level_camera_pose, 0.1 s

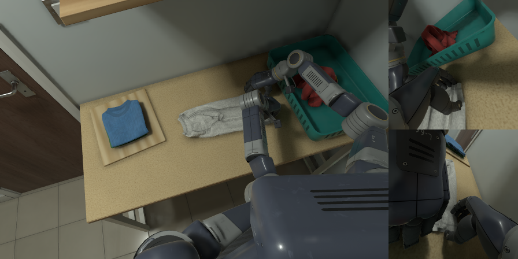R 198 871 607, -3 100 1, -99 -4 12, 45, tips 15 17 124, 21 77 125, 4 77 126, -13 76 122, -28 79 109. L 225 869 488, -2 100 -2, -80 -3 -60, 44, tips 15 -17 124, 21 -76 126, 4 -76 124, -13 -76 122, -28 -79 109. Base. Camera 1687, -8 88 46, 100 9 0
R549718402497600501401496512045t500500500i500500500m500500500r500500500l500500500 L556717372498600498420497440044t500500500i500500500m500500500r500500500l500500500 B500500500

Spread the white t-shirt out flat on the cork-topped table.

R549718402497600501401497513026t501517497i500492499m500495499r500495500l500494500 L556718372497600498420496440027t501484498i499509499m500503500r500505500l500505500
